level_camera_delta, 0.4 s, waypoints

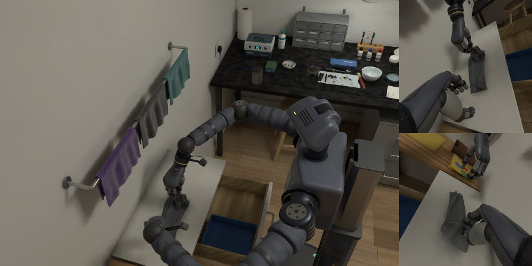R -165 1241 971, 1 100 0, -60 1 -80, 0, tips 17 47 122, 23 59 127, 4 55 125, -13 49 122, -28 51 110. L -213 1210 742, 0 100 1, 20 1 -98, 46, tips 15 -16 124, 21 -77 125, 4 -77 125, -13 -77 122, -27 -79 109. Base. Camera 1458, -4 68 74, 100 6 0

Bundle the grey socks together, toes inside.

R487505476507482497500t504533479i496472487m500488494r500500500l500500500 L500500500500500500501t500499500i500500500m500500500r500501500l500501500 B500500500
